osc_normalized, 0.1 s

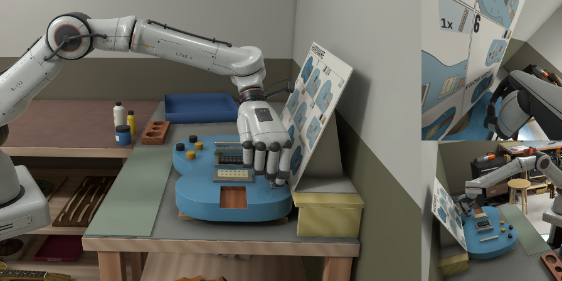R 604 -492 72, -2 -4 -100, -35 -94 4, 0, tips 25 52 153, 26 80 156, 9 64 89, -14 61 79, -31 59 72. Base. Camera -5 -1145 512, 52 78 -35, 83 -56 0

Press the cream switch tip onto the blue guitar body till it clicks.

[0.000, 0.000, 0.000, 0.000, 0.000, 0.000, 0.99, 0.000, 0.000, 0.000, 0.000, 0.000, 0.000, 0.000, 0.000, 0.000, 0.000, 0.000, 0.000, 0.000, 0.000, 0.000, 0.000, 0.000, 0.000]
